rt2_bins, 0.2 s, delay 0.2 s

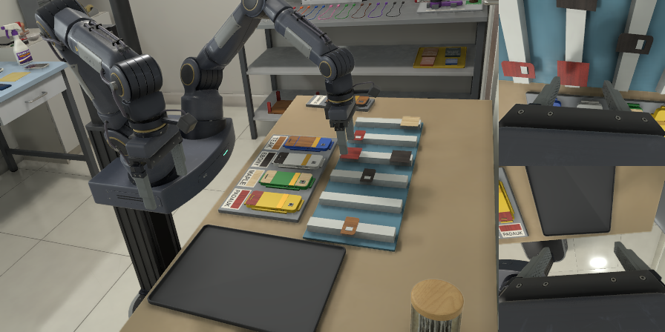R 340 -467 228, 0 0 -100, 1 -100 0, 110. L 574 38 69, 8 0 -100, 1 -100 0, 73. Base. Camera 866 -1118 712, -40 77 -50, 91 38 -14

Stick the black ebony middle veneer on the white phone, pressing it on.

0 128 128 128 128 128 128 0 162 133 127 129 123 128 85 128 128 128
